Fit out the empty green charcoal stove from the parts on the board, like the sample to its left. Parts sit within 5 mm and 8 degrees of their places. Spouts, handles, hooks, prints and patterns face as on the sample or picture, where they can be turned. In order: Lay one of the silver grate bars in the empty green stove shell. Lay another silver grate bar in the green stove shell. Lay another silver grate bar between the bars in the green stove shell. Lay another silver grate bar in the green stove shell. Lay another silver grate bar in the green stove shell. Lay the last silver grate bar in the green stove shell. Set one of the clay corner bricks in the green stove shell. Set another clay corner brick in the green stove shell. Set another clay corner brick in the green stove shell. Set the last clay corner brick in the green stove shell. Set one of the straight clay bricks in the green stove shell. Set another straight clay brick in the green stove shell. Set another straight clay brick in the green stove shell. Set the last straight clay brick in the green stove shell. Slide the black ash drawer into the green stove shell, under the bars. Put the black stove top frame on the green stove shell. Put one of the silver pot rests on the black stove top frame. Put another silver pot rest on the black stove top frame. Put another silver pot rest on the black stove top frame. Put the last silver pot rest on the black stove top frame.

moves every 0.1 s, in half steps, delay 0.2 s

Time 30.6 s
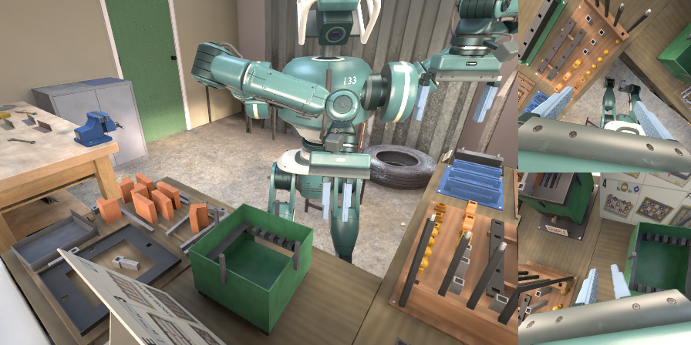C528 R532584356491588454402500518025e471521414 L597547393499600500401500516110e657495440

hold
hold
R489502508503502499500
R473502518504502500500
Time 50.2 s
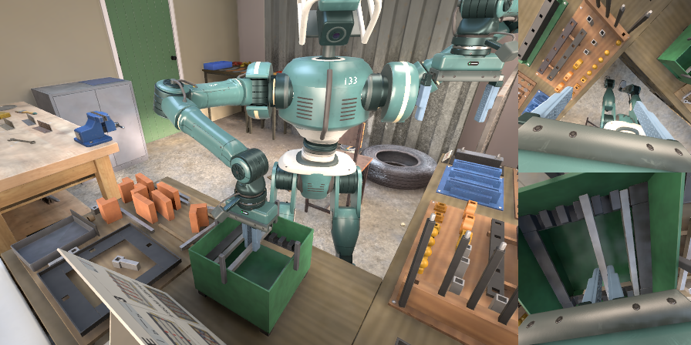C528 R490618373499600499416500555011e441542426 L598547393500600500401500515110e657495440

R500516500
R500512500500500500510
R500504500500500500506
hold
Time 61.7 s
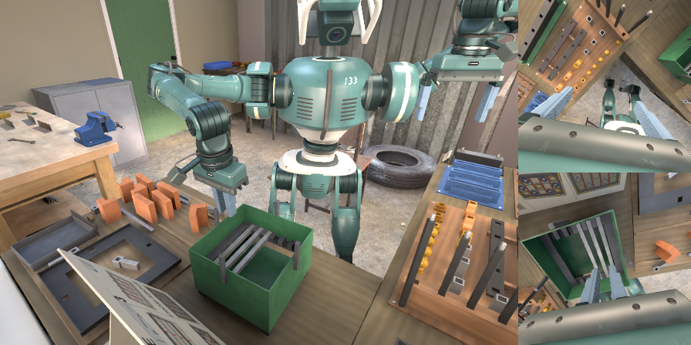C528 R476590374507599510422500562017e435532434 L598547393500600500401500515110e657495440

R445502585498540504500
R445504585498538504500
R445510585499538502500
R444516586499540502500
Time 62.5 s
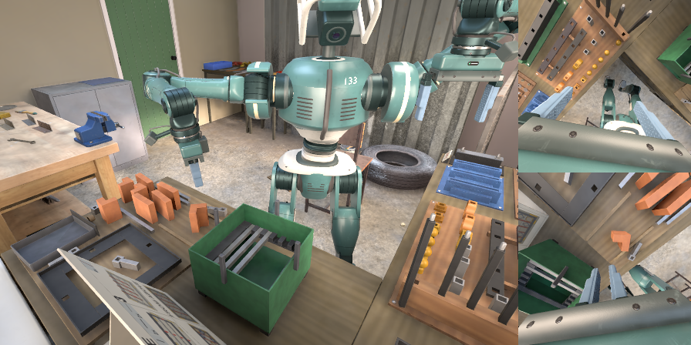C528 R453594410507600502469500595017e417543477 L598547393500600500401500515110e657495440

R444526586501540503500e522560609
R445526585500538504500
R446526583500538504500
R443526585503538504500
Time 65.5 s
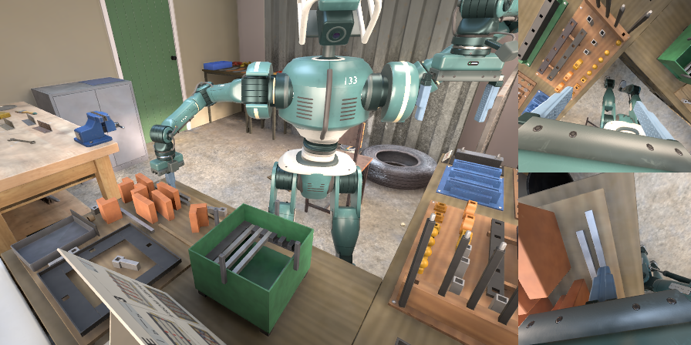C528 R412637474500600501563500578000e443563540 L598547393500600500401500515110e657495440

R512504512e506484510
R511502514e505478509
R506496510e500478504
R503488504e502486505
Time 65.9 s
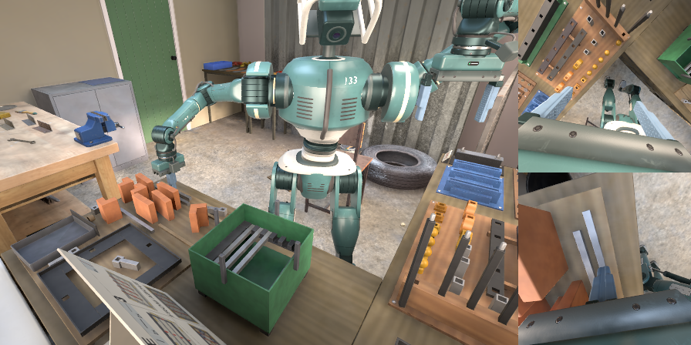C528 R413638474499600500563500578000e444562540 L598547393500600500401500515110e657495440

R500480500500498500525
R500482500
R498488499500500500500
hold
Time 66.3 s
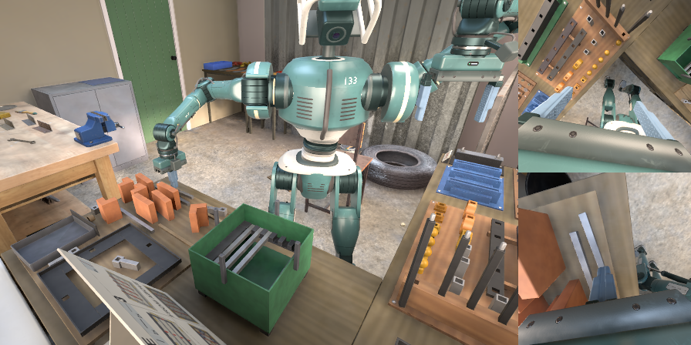C528 R414636476500600500563500578000e444559541 L598547393500600500401500515110e657495440

hold
hold
hold
hold
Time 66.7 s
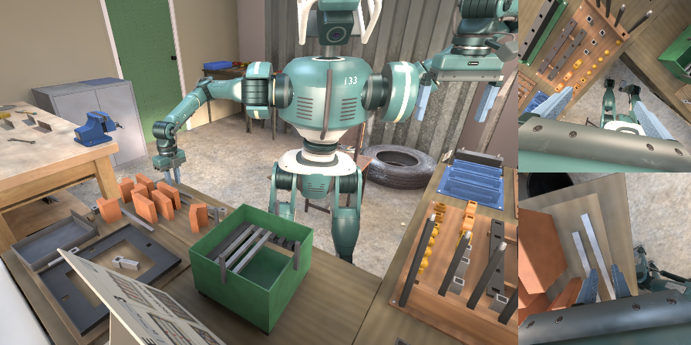C528 R414634476500600500562500578025e444558542 L598547393500600500401500515110e657495440

R500502500500496500500
R501506498500494500500
R501512498500492500500
R501518498500490500500
R500522500500492500500
R500522500
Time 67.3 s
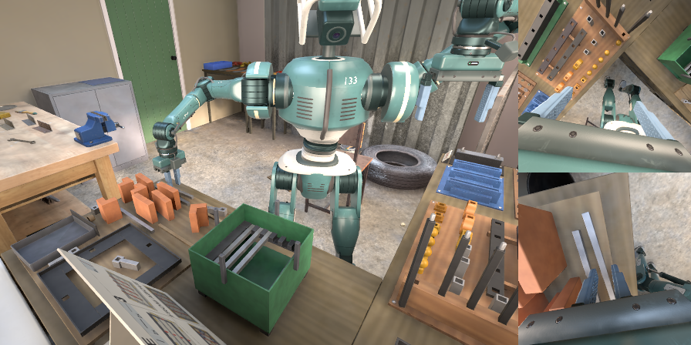C528 R414636476500600500559500581025e444558541 L598547393500600500401500515110e657495440

R500516500e499510497
R498510499
hold
R500500500
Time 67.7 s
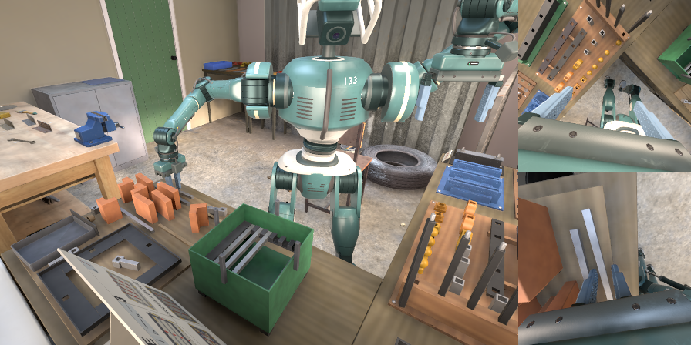C528 R414640476500600500556500583025e443559540 L598547393500600500401500515110e657495440

R500500500500500500475
hold
R500500500
hold
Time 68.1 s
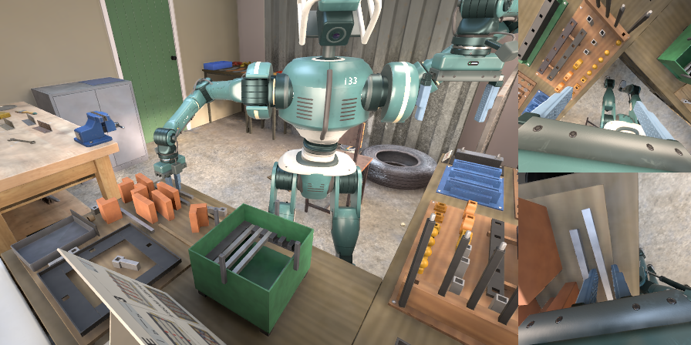C528 R414640475500600500556500583021e443560540 L598547393500600500401500515110e657495440

hold
hold
R502486501
R500468500
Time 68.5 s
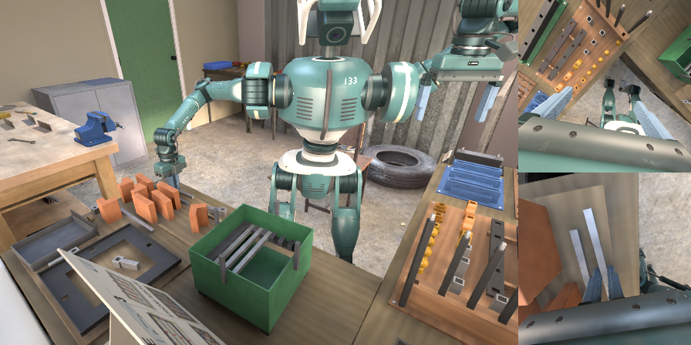C528 R414640475500600500556500583012e443560540 L598547393500600500401500515110e657495440

R500438500e511490510
R500412500e515488514
R502398496500502500500e512482512
R508400488500504500500e501480503
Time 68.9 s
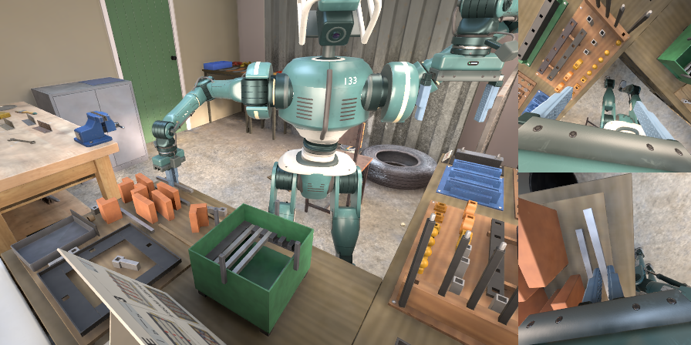C528 R414631475500600500556500583011e444558541 L598547393500600500401500515110e657495440

R523416467500514500500e486490488
R541438444500522500500e468496471
R554456426500530500500e452496457
R560466418500534500500e443498443
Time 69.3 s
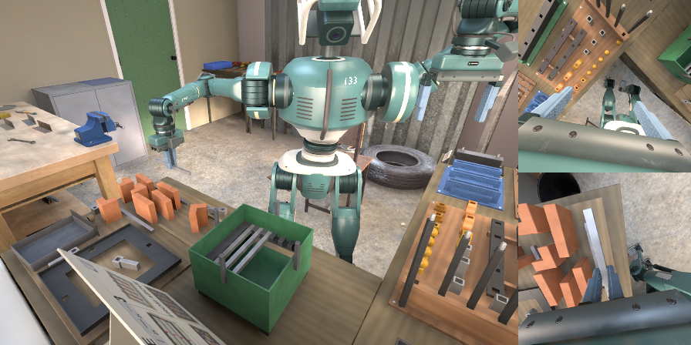C528 R416613472500600500560500580011e445555542 L598547393500600500401500515110e657495440

R564468415500534500500e439500430
R565468414500534500500e436496417
R562468415500536500500
R562468415498536499500
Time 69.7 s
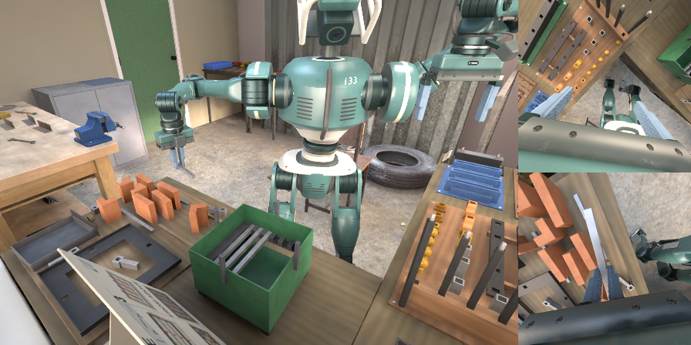C528 R430604453499600500579500562011e433554531 L598547393500600500401500515110e657495440

R561468416498536499500
R564468415498536499500
R562468415498536499500
R562470415498536499500
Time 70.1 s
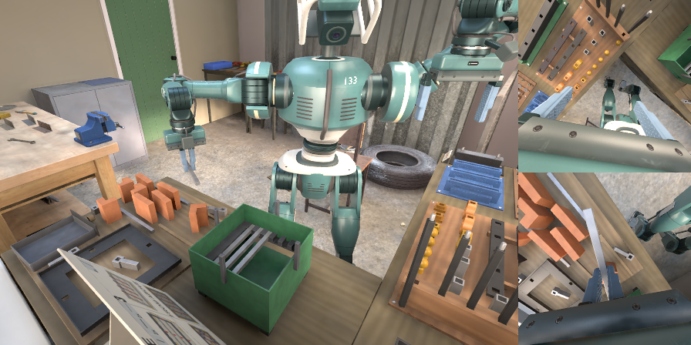C528 R443597435499600500592501539011e421551509 L598547393500600500401500515110e657495440

R565472414500536500500
R565478414500536500500
R565484414498536499500e513474382
R565492414498536499500
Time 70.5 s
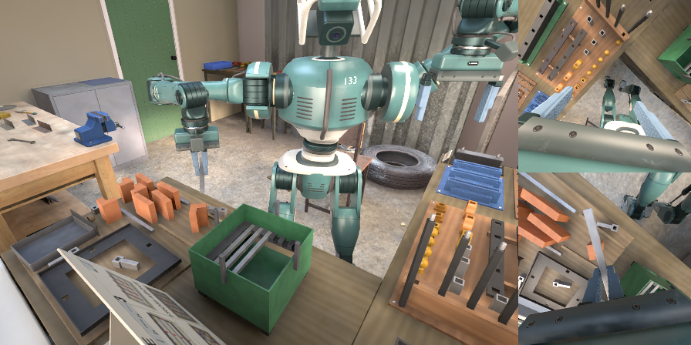C528 R457591417499600500599501514011e416547483 L598547393500600500401500515110e657495440

R565494412500536500500
R565498412500536500500
R564500411498536499500
R563500413497536501500
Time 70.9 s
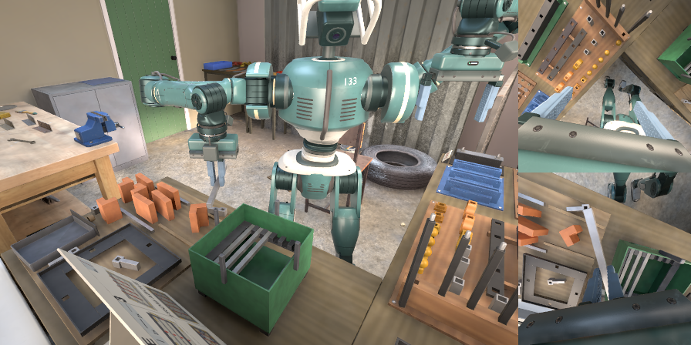C528 R469590401499600500600501491011e421542458 L598547393500600500401500515110e657495440

R565500412497536501500
R565500414498536499500
R560502418498534499500
R550508429500530500500
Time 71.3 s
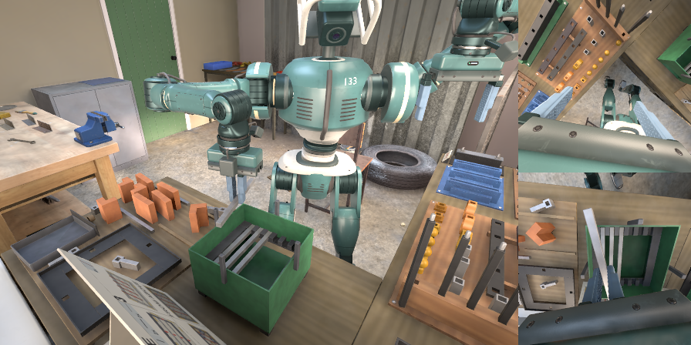C528 R484590380499600500593501462011e432540437 L598547393500600500401500515110e657495440

R534530452500520500500
R518548473498512499500
R505552489
R501544498
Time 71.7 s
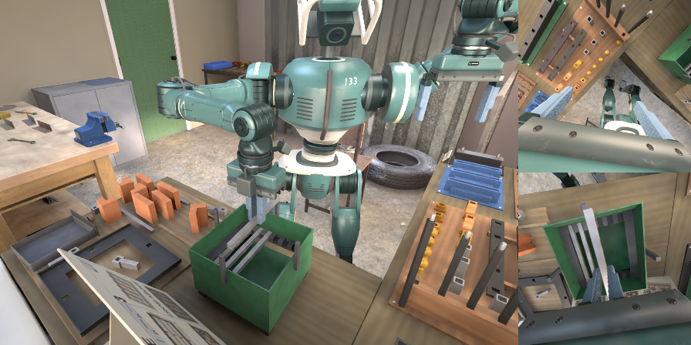C528 R494594367499600500584501446011e444541423 L598547393500600500401500515110e657495440

R499528502
R499514502
hold
hold
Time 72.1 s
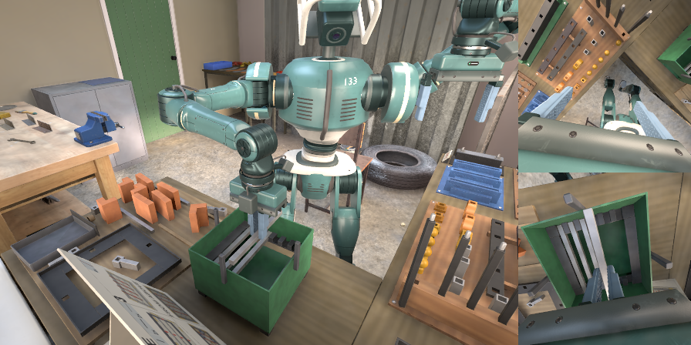C528 R494602366500600499583500444011e445545422 L598547393500600500401500515110e657495440

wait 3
R500510500
R500526500500498500500
R499546502e501516498
R499556502e502518496
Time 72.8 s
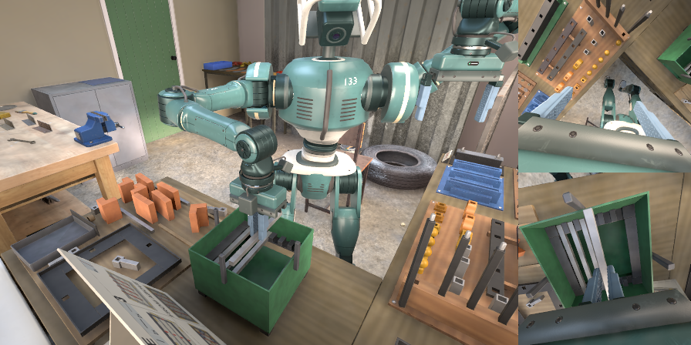C528 R494603366500600499583500444011e444546423 L598547393500600500401500515110e657495440

R502552501
R502538501
R502524501
R500512500
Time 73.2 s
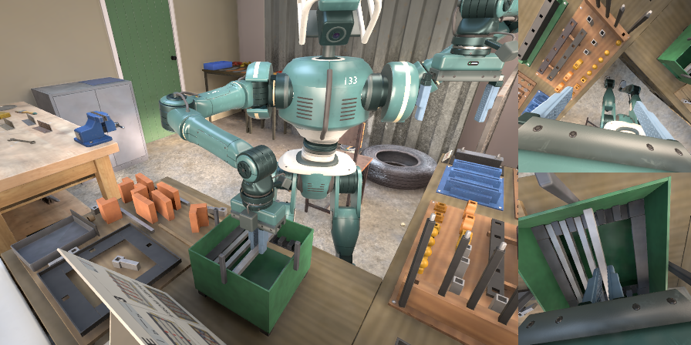C528 R494614366500600500584500445011e445550422 L598547393500600500401500515110e657495440

hold
hold
hold
hold
